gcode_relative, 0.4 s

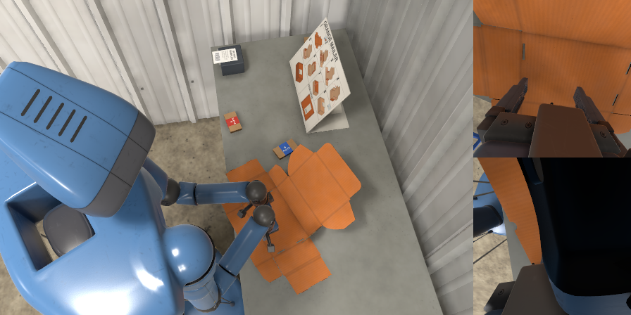R 374 -124 836, 0 0 -100, 98 -18 0, 0. L 443 -32 830, 16 0 -99, -15 -99 -2, 94. Base. Camera 89 -526 2404, 22 42 -88, 82 -57 -6

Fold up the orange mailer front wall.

T1 G91 G1 X-0.4 Y-0.1 Z0.0 A0.0 B0.0 C0.0 S0.1
M100 (base) -69.9 47.0 -5.2
